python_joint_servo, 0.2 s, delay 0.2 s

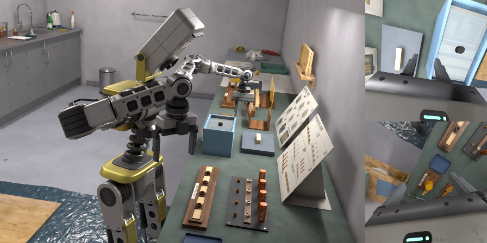R joints 128 71 -100 119 -66 107 -100, 330 -300 328, 0 0 -100, 49 87 0, 110. L joints 66 113 -79 82 -64 84 -106, 213 616 175, 9 -26 -96, -95 -30 -1, 42. Torso joints 484. Base. Camera 832 -1228 810, -43 84 -34, 88 48 6
right.servo_j([2.232, 1.247, -1.737, 2.077, -1.153, 1.869, -1.751])
right.gripper.move(0.110)
left.servo_j([1.153, 1.970, -1.381, 1.423, -1.112, 1.465, -1.852])
left.gripper.move(0.042)
torso.move(0.484)
base.move(0.000, 0.000, 0.000)

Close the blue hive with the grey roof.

left.servo_j([1.064, 1.689, -1.239, 1.159, -1.412, 1.443, -1.794])
left.gripper.move(0.046)
